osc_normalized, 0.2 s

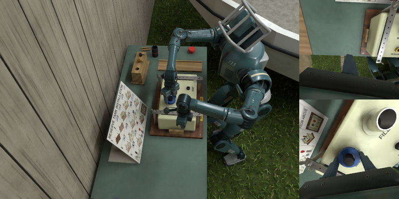R 482 42 168, 0 0 -100, -89 -46 0, 61. L 491 331 291, -1 0 -100, -51 -86 0, 0. Base. Camera 761 1151 1593, -8 -62 -78, -97 22 -8

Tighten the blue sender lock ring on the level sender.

[0.000, 0.000, 0.000, 0.000, 0.000, 0.000, 0.07, 0.000, 0.000, 0.000, 0.000, 0.000, 0.000, 1.00, 0.000, 0.000, 0.000]
